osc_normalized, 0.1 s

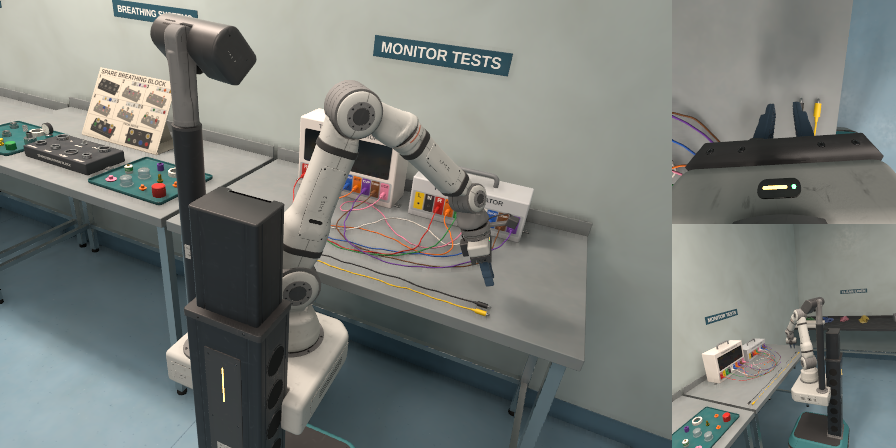R 345 -407 892, 6 -42 -91, -99 -13 0, 25. Base. Camera -748 -417 1557, 82 32 -47, 40 -91 7

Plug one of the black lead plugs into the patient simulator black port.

[-0.049, 0.007, -0.043, 0.000, -0.003, -0.074, 0.55, 0.000, 0.000, 0.000]
